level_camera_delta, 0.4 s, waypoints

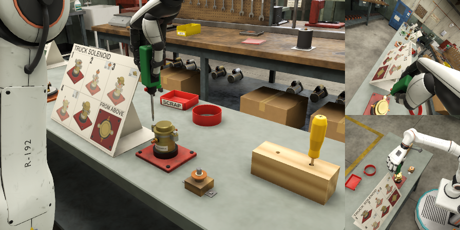R -72 233 828, -1 100 1, -57 -2 82, 36, tips 21 38 176, 29 95 178, 6 95 178, -18 90 173, -39 93 155. Base. Camera 499, -2 42 91, 100 4 0

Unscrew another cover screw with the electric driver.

R502507499500500500485t502530491i500481494m501488496l500500500 B500500500
